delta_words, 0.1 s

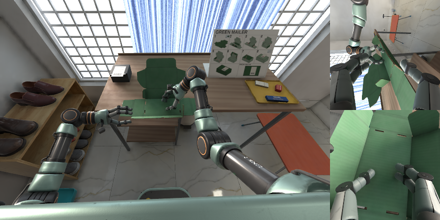R 9 538 465, -58 81 -7, -25 -10 96, 45, tips 0 -32 145, 12 30 147, -12 30 147. L -181 502 348, 95 25 21, -25 97 -3, 72, tips 0 45 145, 12 -44 146, -12 -44 147. Base. Head -2 52. Camera 1341, 0 79 62, 100 0 0

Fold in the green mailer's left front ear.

R right 1 down 9 tipnear 1 open 9t500497500i500500500m500510502 L right 21 down 1 away 2 tipaway 0 open 1i500500500m500500500 B500500500 E500501
